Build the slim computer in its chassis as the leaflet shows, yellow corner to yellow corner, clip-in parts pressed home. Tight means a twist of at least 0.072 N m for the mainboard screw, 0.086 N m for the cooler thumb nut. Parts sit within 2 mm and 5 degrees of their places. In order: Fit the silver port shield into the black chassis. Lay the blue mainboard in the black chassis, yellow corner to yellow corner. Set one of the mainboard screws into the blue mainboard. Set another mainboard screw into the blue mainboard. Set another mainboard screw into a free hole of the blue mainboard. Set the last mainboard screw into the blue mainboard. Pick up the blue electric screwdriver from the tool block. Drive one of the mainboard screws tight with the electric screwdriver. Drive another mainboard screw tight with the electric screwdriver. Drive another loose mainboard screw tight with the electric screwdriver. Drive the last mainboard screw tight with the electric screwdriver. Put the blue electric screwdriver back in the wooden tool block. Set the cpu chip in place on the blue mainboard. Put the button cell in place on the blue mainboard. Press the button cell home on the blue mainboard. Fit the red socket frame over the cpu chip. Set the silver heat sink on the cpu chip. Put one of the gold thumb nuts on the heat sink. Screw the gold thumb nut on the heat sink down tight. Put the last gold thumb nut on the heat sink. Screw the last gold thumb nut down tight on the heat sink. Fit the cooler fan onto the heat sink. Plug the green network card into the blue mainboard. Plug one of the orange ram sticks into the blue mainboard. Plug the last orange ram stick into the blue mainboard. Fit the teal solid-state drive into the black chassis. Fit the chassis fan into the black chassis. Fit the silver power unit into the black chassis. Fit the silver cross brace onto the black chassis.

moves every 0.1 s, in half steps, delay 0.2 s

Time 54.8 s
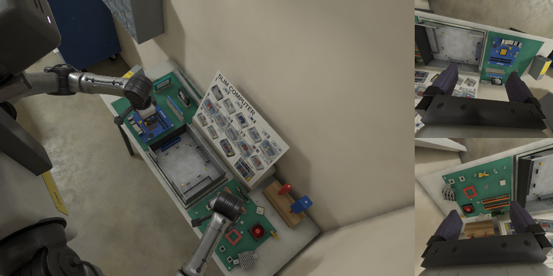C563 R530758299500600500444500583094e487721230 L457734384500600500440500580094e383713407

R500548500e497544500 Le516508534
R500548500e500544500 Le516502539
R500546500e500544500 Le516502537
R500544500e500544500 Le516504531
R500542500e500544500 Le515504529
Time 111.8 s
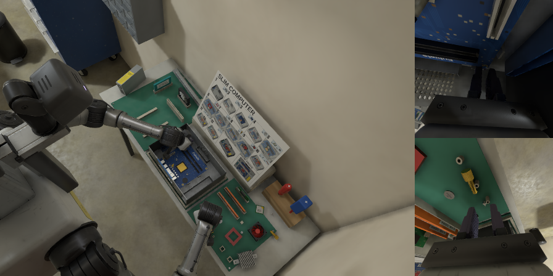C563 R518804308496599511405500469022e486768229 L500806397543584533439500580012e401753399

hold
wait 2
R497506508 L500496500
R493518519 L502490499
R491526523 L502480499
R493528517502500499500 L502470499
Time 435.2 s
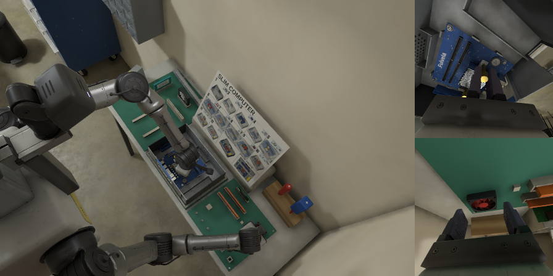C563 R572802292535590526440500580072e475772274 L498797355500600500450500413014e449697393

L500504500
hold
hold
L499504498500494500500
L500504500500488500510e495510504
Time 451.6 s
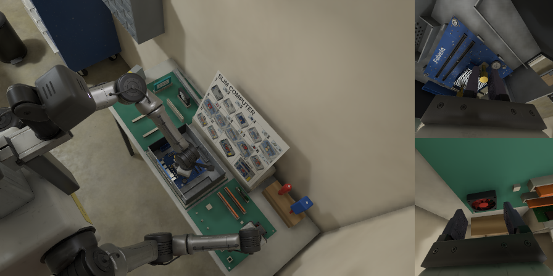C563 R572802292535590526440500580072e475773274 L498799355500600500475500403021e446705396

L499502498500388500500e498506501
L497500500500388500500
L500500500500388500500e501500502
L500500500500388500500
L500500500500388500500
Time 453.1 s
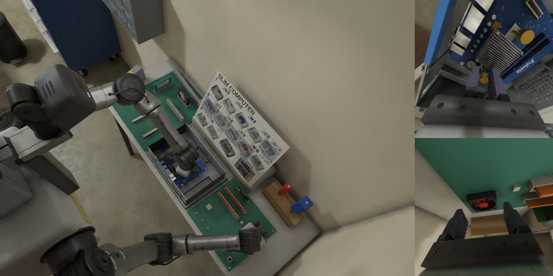C563 R572802292535590526440500580072e475772274 L498799355500600500536500593021e444708397

L500500500500388500500
L500500500499388498500e495504504
L500500500499388498500
L500500500500388500500
L500500500498388501500e494510502
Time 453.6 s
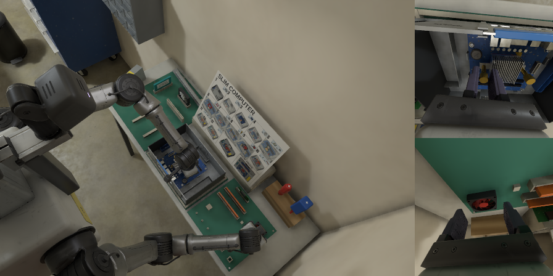C563 R572802292535590526440500580072e475773274 L498799355500600500440500580021e443710398

L500500500500388500500
L500500500500388500500e497504503
L500502500500388500500
L500500500500396500500
L500500500500434500500
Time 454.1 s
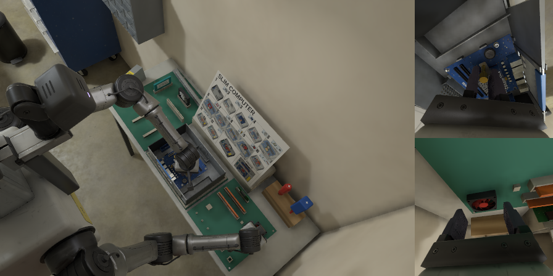C563 R572802292535590526440500580072e475772274 L498799355500600500400500492021e442712398

L500498500500474500500
hold
L500500500500500500488
hold
hold
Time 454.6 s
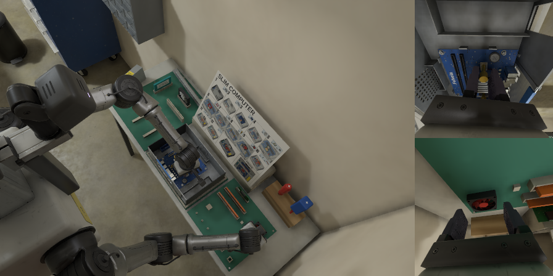C563 R572802292535590526440500580072e475773274 L498799355500600500411500454021e441714399

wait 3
L499500498500500500495
hold
hold
L499500498500544500500e503492497
L499500498500590500500
L499500498500612500500e507486496
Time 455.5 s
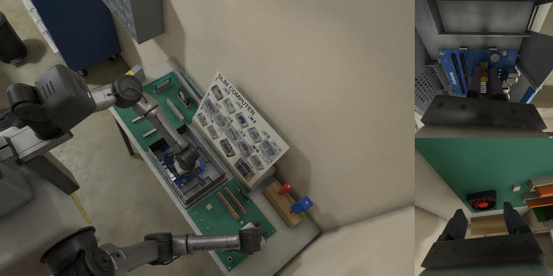C563 R572802292535590526440500580072e475773274 L498799355500600500410500456014e441714399

L499500498500612500500
L499500498500612500500e506488498
L499500498500612500500
L499500498500612500500e506488498
L499500498500612500500
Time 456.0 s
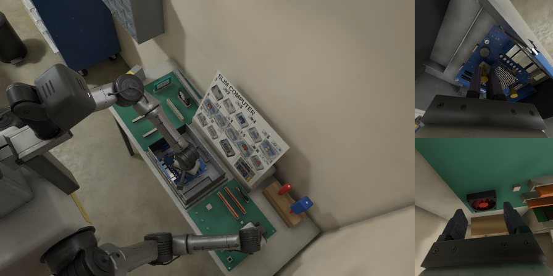C563 R572802292535590526440500580072e475772274 L498799355500600500414500551014e442711398

L499500498500612500500
L499500498500612500500e503490497
L499500498500612500500
L499500498500612500500
L499500498500612500500e503494497
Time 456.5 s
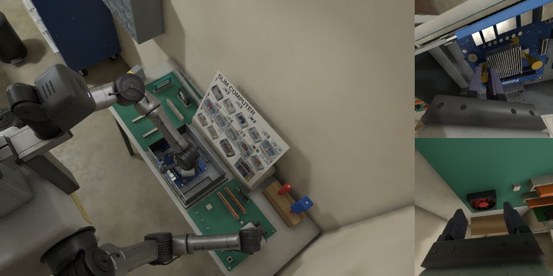C563 R572802292535590526440500580072e475772274 L498799355500600500487500599014e444709397

L499500498500612500500
L499500498500612500500e506490498
L497500500500612500500
L498500501500612500500e503492497
L500500500500610500500
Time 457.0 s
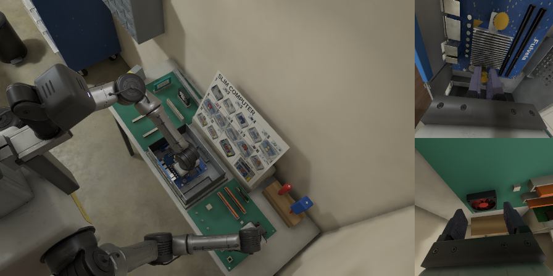C563 R572802292535590526440500580072e475772274 L498799355500600500583500555014e444707397

L500500500500612500500
L500500500500612500500e503494500
L500500500500612500500
L500500500500612500500e502494499
L500500500500612500500
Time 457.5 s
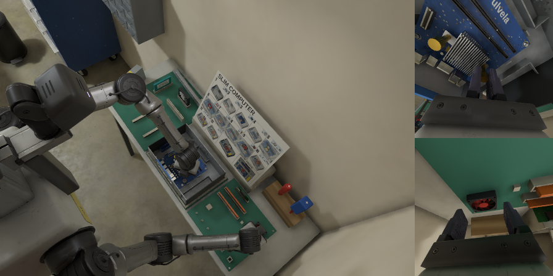C563 R572802292535590526440500580072e475772274 L498799355500600500591500459014e445706396

L500500500500612500500e502494499
L500500500500612500500
L500500500500614500500e502494499
L500500500500612500500
L500500500500606500510
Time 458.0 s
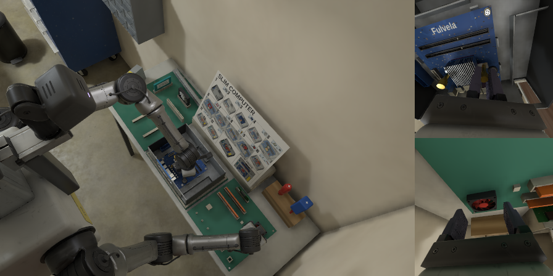C563 R572802292535590526440500580072e475773274 L498799355500600500514500401014e446705396

L500500500500566500507
L500500500500526500500e502494499
hold
hold
hold
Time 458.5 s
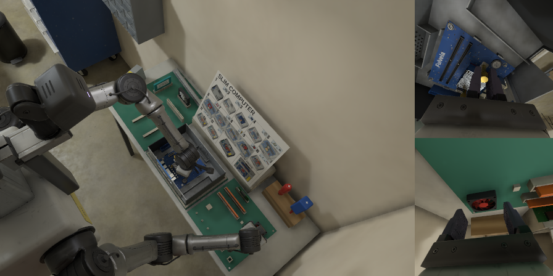C563 R572802292535590526440500580072e475772274 L498799355500600500455500411014e446705396

hold
hold
L500500500500456500500
L500500500500410500500e498500501
L500500500500390500500
L500498500500388500500
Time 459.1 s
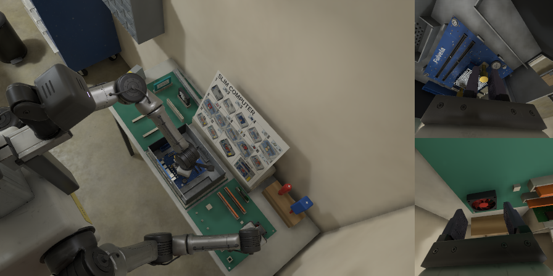C563 R572802292535590526440500580072e475772274 L498799355500600500465500406021e446705396

L500500500500388500500e498502501
L500500500500388500500
L500500500500388500500
L498500501500388500500e498502501
L497502500500388500500
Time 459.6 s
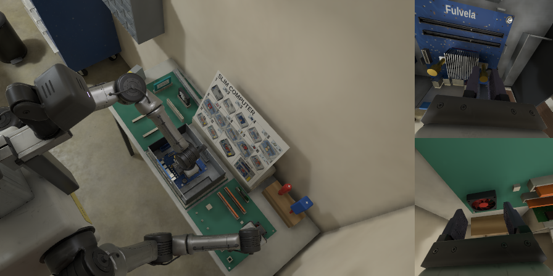C563 R572802292535590526440500580072e475772274 L498799355500600500568500427021e445705396

L502500499500388500500e500500500
L500500500500388500500
L500498500500388500500
L500500500500388500500e498504501
L500502500500388500500
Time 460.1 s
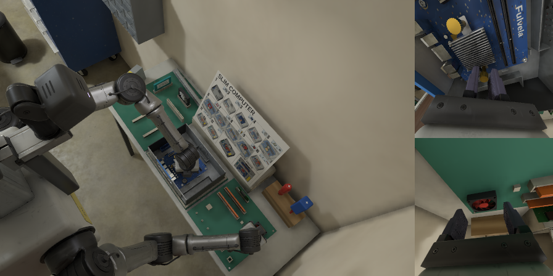C563 R572802292535590526440500580072e475772274 L498799355500600500598500518021e445706397

L500500500500388500500e500502500
L498500501500386500500
L500500500500386500500e498504501
L500500500500388500500
L502500499500388500500e496506501
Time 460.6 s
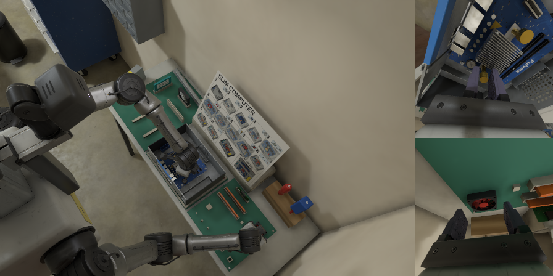C563 R572802292535590526440500580072e475772274 L498799355500600500536500593021e444707397

L500500500499388498500
L500500500500388500500e498504501
L499500498498388501500
L502498499500388500500
L500500500500388500500e494508502
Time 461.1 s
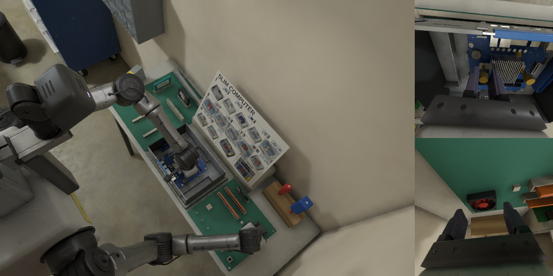C563 R572802292535590526440500580072e475772274 L498799355500600500448500586021e443709398

L500502503500388500500
L501500502500388500500e494508502
L500502500500388500500
L499500498500396500500e497506503
L499500498500434500500
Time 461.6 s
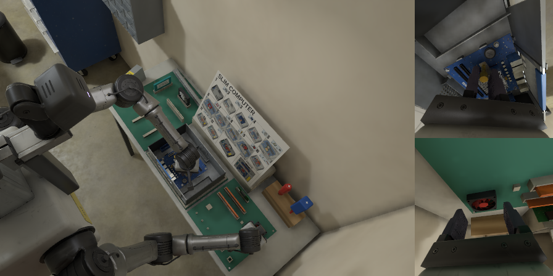C563 R572802292535590526440500580072e475772274 L498799355500600500400500492021e442712398

L500498500500474500500
hold
L500500500500500500488
hold
hold
hold
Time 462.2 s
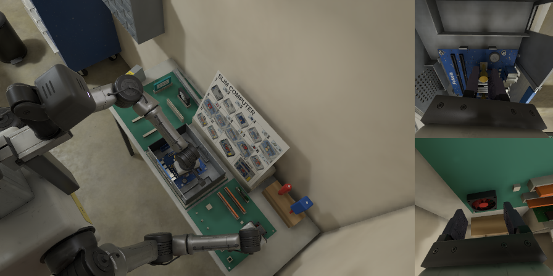C563 R572802292535590526440500580072e475772274 L498799355500600500411500454021e441713399

hold
hold
L499500498500500500495
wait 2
L499500498500544500500
L499500498500590500500e504488499
L499500498500612500500
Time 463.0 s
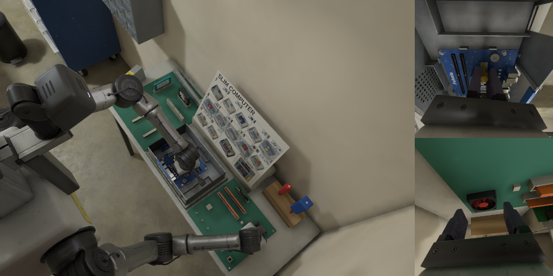C563 R572802292535590526440500580072e475772274 L498799355500600500411500454014e441713399

L499500498500614500500
L499500498500612500500e503492497
L499500498500612500500
L499500498500612500500e506484498
L499500498500612500500
